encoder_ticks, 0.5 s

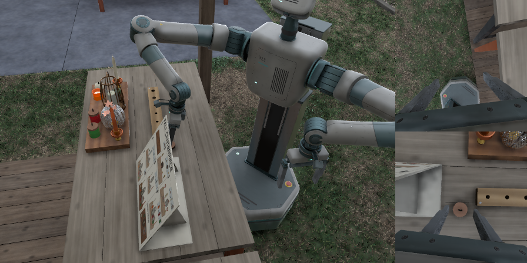R joints 107 45 -121 126 -103 74 -50, 543 -234 67, 14 -15 -98, -74 -68 0, 70. L joints 124 61 -123 133 -83 80 -65, 464 349 146, 0 2 -100, 74 -67 -1, 128. Torso joints 684. Base. Camera 1237 485 1065, -56 -45 -70, -63 77 2
3260,2555,674,3482,879,2888,1477,70,3453,2746,650,3560,1106,2953,1303,128,684,0,0,2048

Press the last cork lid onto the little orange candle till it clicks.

3203,2541,658,3464,817,2863,1501,70,3455,2746,650,3561,1108,2955,1303,128,684,0,0,2048
